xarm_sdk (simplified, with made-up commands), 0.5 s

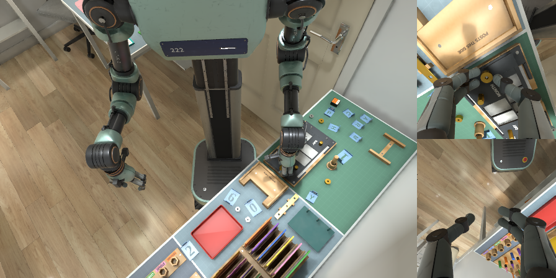R 381 -280 202, 0 0 -100, 0 100 0, 41, tips 0 -30 145, 12 28 147, -12 28 147. L 240 268 49, 0 1 -100, -98 -19 0, 22, tips 0 20 145, 12 -19 146, -12 -20 146. Base. Camera 685 90 1069, -49 -11 -87, -5 99 -10
right.set_servo_cartesian([380.9, -280.5, 202.2, -180.0, -0.1, 180.0])
right.set_gripper_position(275)
right.move_thumb(0.0, -29.5, 145.5)
right.move_index(11.5, 28.3, 146.6)
right.move_middle(-11.5, 28.3, 146.6)
left.set_servo_cartesian([240.4, 267.8, 48.7, -180.0, 0.3, -79.3])
left.set_gripper_position(151)
left.move_thumb(0.0, 20.2, 145.0)
left.move_index(11.5, -19.0, 146.3)
left.move_middle(-11.5, -19.6, 146.2)
base.move(0.0, 0.0, 0.0)

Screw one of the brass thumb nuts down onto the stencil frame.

right.set_servo_cartesian([380.7, -280.6, 202.2, -180.0, -0.1, 180.0])
right.set_gripper_position(280)
right.move_index(11.5, 28.5, 147.0)
right.move_middle(-11.5, 28.5, 147.0)
left.set_servo_cartesian([239.1, 267.7, 43.1, -179.8, -0.3, -79.3])
left.set_gripper_position(96)
left.move_thumb(0.0, 16.2, 145.4)
left.move_index(11.5, -14.7, 146.7)
left.move_middle(-11.5, -15.9, 146.2)
base.move(-0.1, -0.1, 0.0)
